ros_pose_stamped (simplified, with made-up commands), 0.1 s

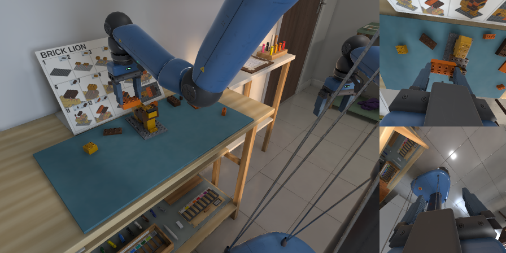R 246 -252 92, 0 0 -100, -21 -98 0, 94. L 514 401 146, 0 0 -100, 27 -96 0, 56. Camera -216 516 539, 74 -34 -58, -41 -91 2
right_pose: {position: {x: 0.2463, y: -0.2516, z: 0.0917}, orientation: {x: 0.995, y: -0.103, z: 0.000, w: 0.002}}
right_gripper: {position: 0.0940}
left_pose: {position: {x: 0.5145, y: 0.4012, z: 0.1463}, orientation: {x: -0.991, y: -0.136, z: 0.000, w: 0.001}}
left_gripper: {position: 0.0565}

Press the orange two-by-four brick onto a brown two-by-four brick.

right_pose: {position: {x: 0.2462, y: -0.2514, z: 0.0918}, orientation: {x: 0.995, y: -0.104, z: 0.000, w: 0.002}}
left_pose: {position: {x: 0.5268, y: 0.3669, z: 0.1431}, orientation: {x: -0.993, y: -0.117, z: 0.000, w: 0.001}}
left_gripper: {position: 0.0466}
